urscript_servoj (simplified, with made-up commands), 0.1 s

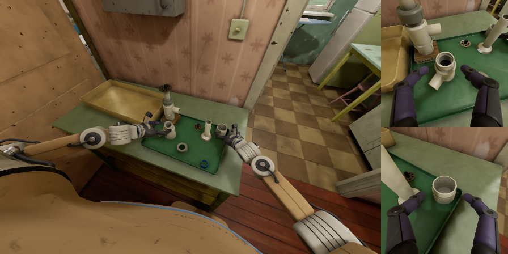R joints 31 2 -49 65 -2 -29 118, 563 7 57, 73 43 -53, 51 -86 0, 79, tips 0 -48 146, 0 47 147. L joints -1 60 -28 122 -11 -39 153, 431 316 117, 77 -19 -60, -24 -97 0, 66, tips 0 42 146, 0 -41 147. Torso joints 560. Base. Head 21 50. Camera 89 30 625, 60 23 -77, 36 -93 0
right: servoj([0.5445, 0.0323, -0.8609, 1.1301, -0.0308, -0.5055, 2.0630])
right: rq_move(96)
right: set_thumb([0.000, -0.048, 0.146])
right: set_index([0.000, 0.047, 0.147])
left: servoj([-0.0223, 1.0459, -0.4920, 2.1347, -0.1911, -0.6787, 2.6744])
left: rq_move(122)
left: set_thumb([0.000, 0.042, 0.146])
left: set_index([0.000, -0.041, 0.147])
set_torso([0.560])
set_base([0.000, 0.000, 0.0000])
set_head([0.3682, 0.8753])

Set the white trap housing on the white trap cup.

right: servoj([0.5393, 0.0389, -0.8597, 1.1474, -0.0318, -0.5144, 2.0627])
right: rq_move(95)
right: set_thumb([0.000, -0.049, 0.146])
right: set_index([0.000, 0.048, 0.146])
left: servoj([-0.0161, 1.0409, -0.4936, 2.1342, -0.1962, -0.6834, 2.6749])
set_base([0.000, 0.000, -0.0001])
